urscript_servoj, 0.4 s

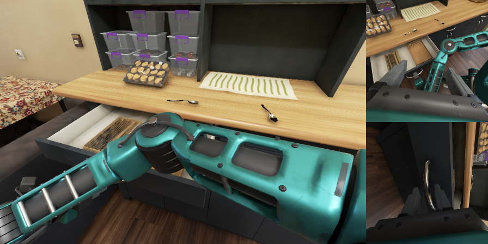R joints 78 -19 -111 65 -136 109 42, 486 40 837, 60 -59 -53, 38 -38 84, 36. L joints 86 49 -39 115 -69 82 -10, 383 95 1194, 22 -75 -63, -97 -17 -14, 94. Torso joints 151. Camera 119 -40 1243, 74 -37 -57, -45 -89 0
servoj([1.3622, -0.3298, -1.9452, 1.1294, -2.3667, 1.9093, 0.7272]) # right
rq_move(156) # right
servoj([1.4936, 0.8529, -0.6863, 2.0128, -1.1987, 1.4332, -0.1789]) # left
rq_move(0) # left
set_torso([0.151])

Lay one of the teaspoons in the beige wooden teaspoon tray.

servoj([1.4925, -0.3018, -1.8935, 1.2945, -2.2605, 1.9331, 0.8011]) # right
rq_move(91) # right
servoj([1.4914, 0.8535, -0.6869, 2.0152, -1.2003, 1.4314, -0.1788]) # left
set_torso([0.152])
